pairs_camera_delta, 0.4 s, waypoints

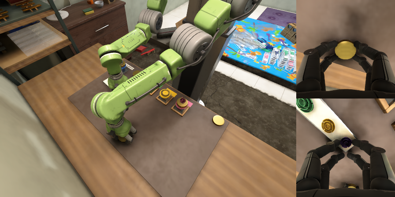R -136 -15 715, 3 58 81, 100 -5 0, 26, tips 19 -19 147, 18 22 146, -18 11 146, -18 -10 146. L -110 166 596, 3 58 82, 94 25 -22, 35, tips 19 25 146, 18 -26 146, -18 -26 146, -18 25 146. Base. Camera 606, -3 -58 -81

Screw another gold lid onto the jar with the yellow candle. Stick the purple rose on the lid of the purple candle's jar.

R: position x=+0 y=+0 z=-1 rotation rx=+0.0 ry=+0.2 rz=+0.0 grip=-5 thumb thumb_x=+0 thumb_y=+3 thumb_z=-1 index index_x=+0 index_y=-4 index_z=-1 middle middle_x=+0 middle_y=-6 middle_z=-1 ring ring_x=+0 ring_y=+6 ring_z=-1 | L: position x=+0 y=+0 z=+0 rotation rx=+0.0 ry=+0.3 rz=+0.1 grip=-15 thumb thumb_x=+0 thumb_y=-8 thumb_z=-2 index index_x=+0 index_y=+11 index_z=-3 middle middle_x=+0 middle_y=+12 middle_z=-3 ring ring_x=+0 ring_y=-11 ring_z=-3 | base forward=+0 left=+0 turn_left=+0.0
